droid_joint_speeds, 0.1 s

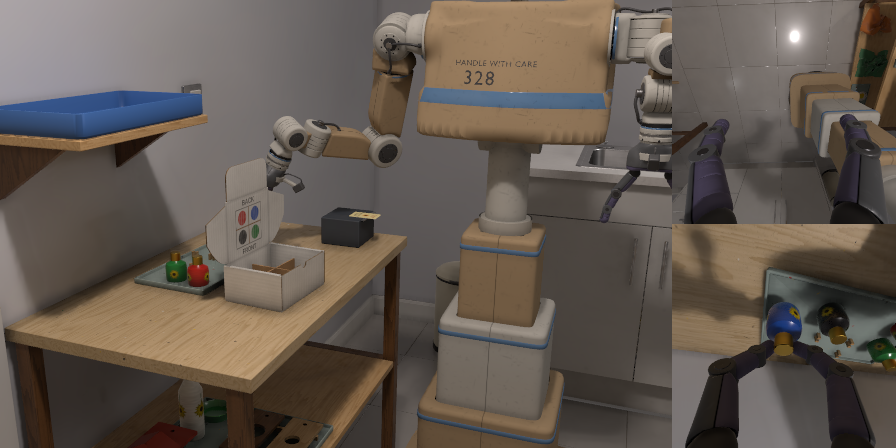R joints -19 8 45 117 -6 -90 -40, 168 -601 107, 3 -44 -90, 99 12 -3, 16, tips 0 -17 145, 0 15 146. L joints 93 52 -100 133 -83 -4 -99, 279 299 217, 0 0 -100, 0 -100 0, 126, tips 0 75 146, 0 -74 147. Torso joints 650. Base. Camera 1704 236 574, -89 -36 -27, -37 93 0

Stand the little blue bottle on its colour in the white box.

[-0.58, -0.09, -0.48, 0.65, -0.14, -0.12, 0.37, 0.99, 0.000, 0.000, 0.000, 0.000, 0.000, 0.000, 0.00, 0.00, 0.00, -0.02, 0.00, 0.00, -0.01, 0.00, 0.000, 0.000, 0.000, 0.000, 0.000, 0.000, 0.000, 0.000, 0.000, 0.00]
